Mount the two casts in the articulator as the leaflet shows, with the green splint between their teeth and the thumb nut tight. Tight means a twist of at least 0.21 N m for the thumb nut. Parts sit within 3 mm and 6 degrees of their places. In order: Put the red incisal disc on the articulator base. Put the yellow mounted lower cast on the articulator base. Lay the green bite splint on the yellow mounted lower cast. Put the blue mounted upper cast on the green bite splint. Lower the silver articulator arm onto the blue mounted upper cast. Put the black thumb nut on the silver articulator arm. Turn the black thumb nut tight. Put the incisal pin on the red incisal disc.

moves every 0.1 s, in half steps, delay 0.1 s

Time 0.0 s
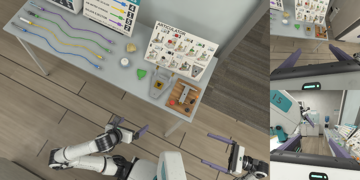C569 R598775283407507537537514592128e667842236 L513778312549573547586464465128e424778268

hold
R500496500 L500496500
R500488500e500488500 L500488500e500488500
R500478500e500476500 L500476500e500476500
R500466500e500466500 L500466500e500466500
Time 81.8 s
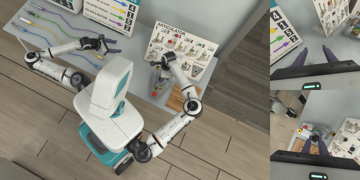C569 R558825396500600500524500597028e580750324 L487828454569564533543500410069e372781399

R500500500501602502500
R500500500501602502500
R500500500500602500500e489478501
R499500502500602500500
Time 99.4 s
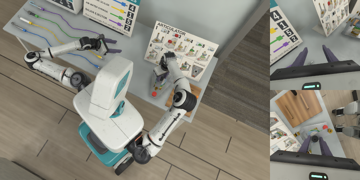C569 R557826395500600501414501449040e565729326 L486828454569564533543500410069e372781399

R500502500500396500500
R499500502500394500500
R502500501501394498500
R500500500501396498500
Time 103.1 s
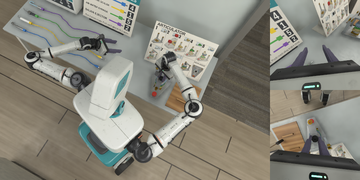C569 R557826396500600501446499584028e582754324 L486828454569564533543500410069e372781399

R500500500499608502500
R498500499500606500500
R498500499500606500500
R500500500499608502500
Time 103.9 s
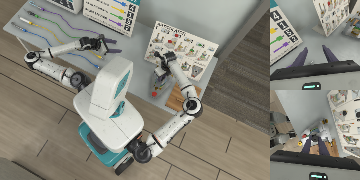C569 R557826396500600500588500548028e579747324 L487828454569564533543500410069e372781399

R499500502500606500500
R500500500499608502500
R500500500502608501500e490478499
R500502500502608501500
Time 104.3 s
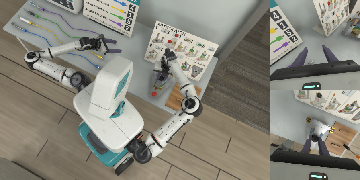C569 R557826396500600500595500469028e577744325 L486828454569564533543500410069e372781399

R499500502501608502500
R499502502499608502500
R499502502500606500500
R499502502502606501500e483474502
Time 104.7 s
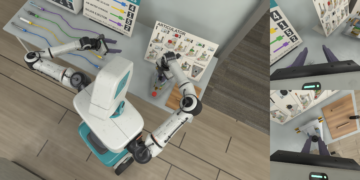C569 R557826396500600500542500409028e574740325 L487828454569564533543500410069e372781399

R500500500502596501500
R500500500502580501500
R499500502500572500500
R499500502500570500500
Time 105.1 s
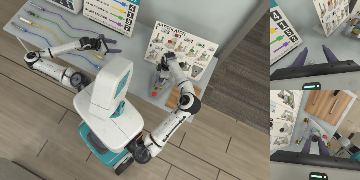C569 R557826396500600501476501403028e571735325 L487828454569564533543500410069e372781399

R502500501500568500500
R502500501500564500500
R500500500500548500500
R500500500500526500500
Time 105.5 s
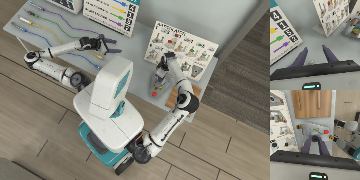C569 R557826396500600500435500424029e568732326 L486828454569564533543500410069e372781399

R500500500500512500500
hold
hold
R500500500500502500516
hold
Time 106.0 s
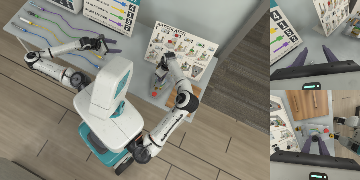C569 R557826396500600500429500429029e567731326 L487828454569564533543500410069e372781399

hold
hold
hold
hold
R500490500
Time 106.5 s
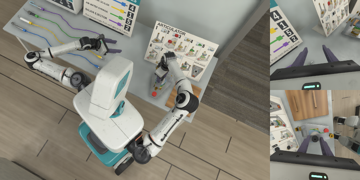C569 R557826396500600500428500430045e567731326 L487828454569564533543500410069e372781399

R502476499500498500497
R510458494501490496500
R522448487503480490500
R542462474505462481500
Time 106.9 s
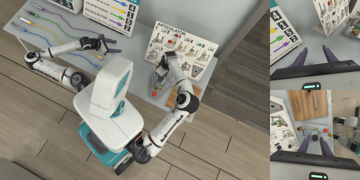C569 R558821395501600501431502428045e567729324 L487828454569564533543500410069e372781399

R560480465508446471500
R566492462509438469500
R568496463509438469500
R566498462507438469500
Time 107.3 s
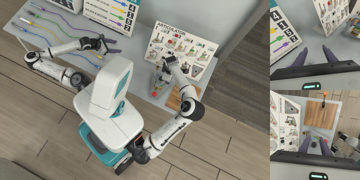C569 R570815388518598510464516408042e570721313 L487828454569564533543500410069e372781399

R564498464507438469500e548506422
R561496465509438469500e564526412
R561498465509438469500e566542402
R561496465509440467500e567562392
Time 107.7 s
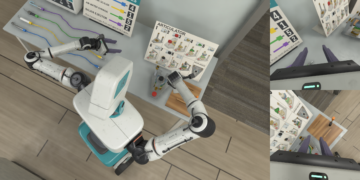C569 R584815380532590529515525404042e580722295 L486828454569564533543500410069e372781399

R559496466509440467500e563584383
R559494466509438467500e547590376
R557496466509438467500e527590373
R555496465509440469500e508588380
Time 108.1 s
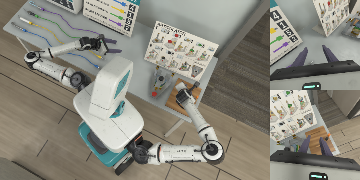C569 R597814373534579551563521425042e593738269 L487828454569564533543500410069e372781399

R553498465506442471500e493576390
R550504470506446471500e485564413
R542510476507452475500e483554433
R528516487504470485500e491536466
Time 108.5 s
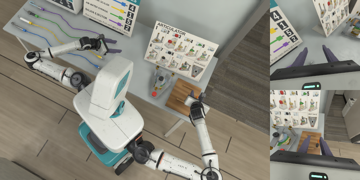C569 R608814365524569568592506461042e593755245 L487828454569564533543500410069e372781399

R513518499502488492500e500518494
R503514505
R501508502
hold
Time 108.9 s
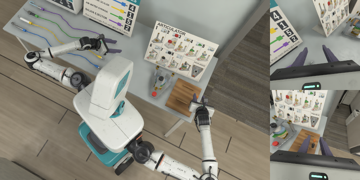C569 R612817364519566573597500474042e592760241 L487828454569564533543500410069e372781399

hold
hold
R499508504
R500520506
R504532509
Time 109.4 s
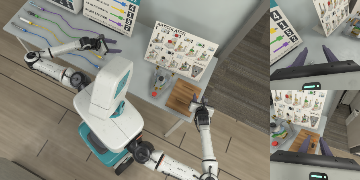C569 R612818364520566573597500474042e592761242 L486828454569564533543500410069e372781399

R503536511500498500500
R504530509
R503520505
R501510504
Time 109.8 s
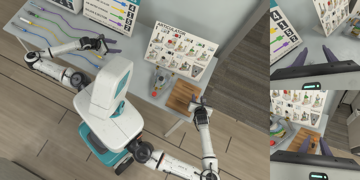C569 R613825367519566573597500475042e594762245 L487828454569564533543500410069e372781399

hold
R500500500
R501498498500500500460
R501498498500500500460
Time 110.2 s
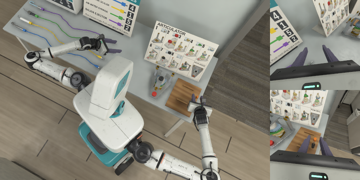C569 R613826367519566573597500475042e594762246 L487828454569564533543500410069e372781399

R500500500500500500460
hold
R500500500500500500464
R500500500
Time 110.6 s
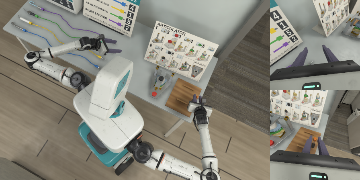C569 R613826367519566573597500475014e594762246 L487828454569564533543500410069e372781399

hold
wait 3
R500488500
R500472500
R500452500
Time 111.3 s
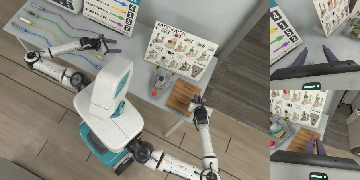C569 R613824367519566573597500475012e594762245 L487828454569564533543500410069e372781399

R500438500e493478494
R500432500
R493432502
R465440507498492499500
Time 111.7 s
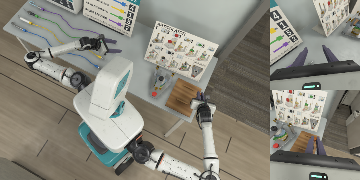C569 R613811367519566573597500475012e592758244 L486828454569564533543500410069e372781399

R432452514500484500500
R411462521500478500500
R398470524500476500500e503478518
R396474523500474500500e502472521
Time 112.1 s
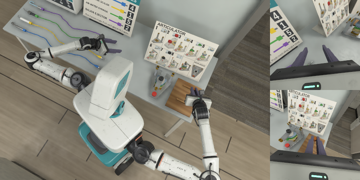C569 R597801370510566574599500487012e592755245 L487828454569564533543500410069e372781399

R395474521500474500500
R395474521499474502500
R395472521499476502500
R397472521501476502500
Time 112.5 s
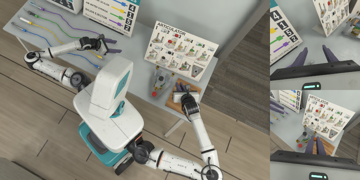C569 R574795375496567574600500506012e593749251 L487828454569564533543500410069e372781399

R397474521502474501500e500468544
R405482520500476500500
R419492517500480500500
R450508509499488502500
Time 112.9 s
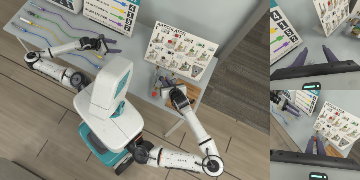C569 R553790380483567572597499524012e593742260 L486828454569564533544500410069e372781399

R481518501501494502500
R498516499
R502508501
hold
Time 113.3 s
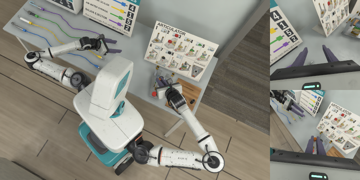C569 R548793380479566572596500528012e594742264 L487828454569564533543500410069e372781399

hold
hold
R500506500499502498500
R500512500
R499512502
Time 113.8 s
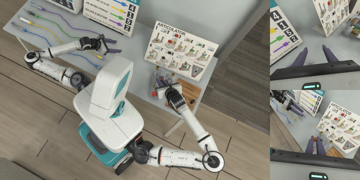C569 R548794380480567572596500527012e594742265 L487828454569564533543500410069e372781399

R500512500
R500510500
R500506500
hold
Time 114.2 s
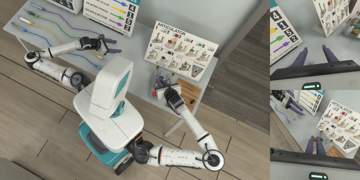C569 R548796381480567572596500527012e594742265 L487828454569564533543500410069e372781399

hold
hold
R500512500501500498500
R500526500e500500506
R500540500501500498500
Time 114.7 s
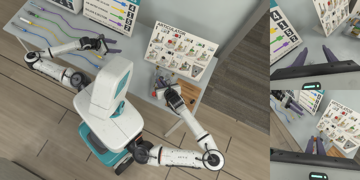C569 R548798381481567572596499527012e595743266 L486828454569564533543500410069e372781399

R500550500
R501556498
R500556500
R500556500
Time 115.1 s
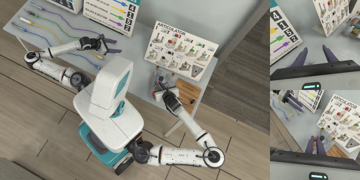C569 R548808381481567572596498527012e596746268 L487828454569564533543500410069e372781399

R501554498e509528513
R501540498
R500524500
R500512500
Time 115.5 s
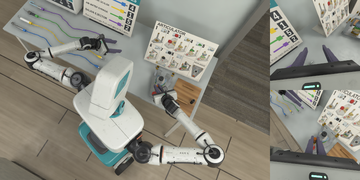C569 R548819381481567572596498527012e598752271 L487828454569564533543500410069e372781399

R500506500
hold
hold
R500502500500500500517
hold
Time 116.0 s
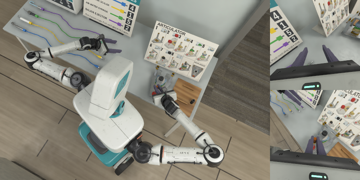C569 R548821380481567572596498527012e599754271 L486828454569564533543500410069e372781399

hold
hold
hold
hold
hold
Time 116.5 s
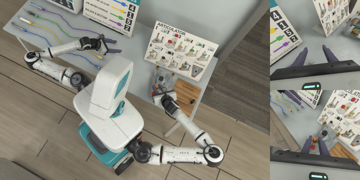C569 R548821381481567572596498527029e599754271 L487828454569564533543500410069e372781399

hold
hold
R501488496
R502472492
R504454487
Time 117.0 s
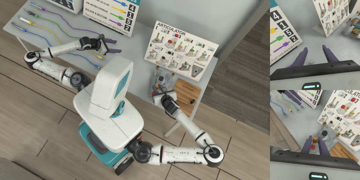C569 R548820380481567572596498527029e598754270 L487828454569564533543500410069e372781399

R506438479500500500540
R510426470500500500540e478460444
R513418460500500500540
R512418458498500499540
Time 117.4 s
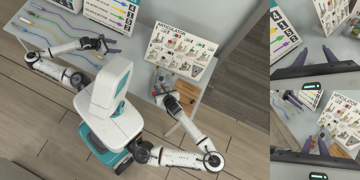C569 R550807376482567572596498527029e595746261 L487828454569564533543500410069e372781399

R511426461498500499540
R507448473500500500540
R504470485499500502540
R504486493499498502540
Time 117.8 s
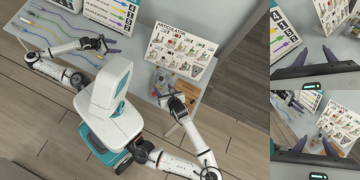C569 R552792367482567572596498526073e591745249 L486828454569564533543500410069e372781399

R503494497500500500533
hold
hold
hold
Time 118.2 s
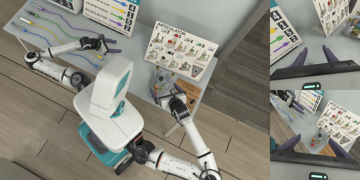C569 R552789366482567572596498527128e591746247 L487828454569564533543500410069e372781399

hold
hold
hold
hold
